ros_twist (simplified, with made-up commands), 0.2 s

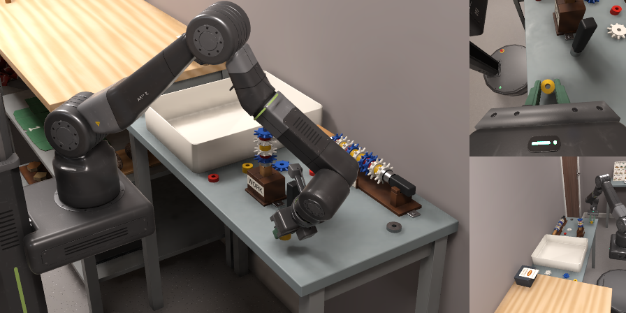R 375 -357 39, 4 65 -76, 100 -6 0, 27. Base. Camera -380 -1478 979, 43 76 -49, 86 -51 -4

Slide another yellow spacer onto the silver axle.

twist: {linear: {x: 0.038, y: 0.091, z: 0.196}, angular: {x: -0.01, y: 0.00, z: 0.09}}
gripper: {position: 0.017}
cmd_vel: {linear: {x: 0.000, y: 0.000}, angular: {z: 0.00}}
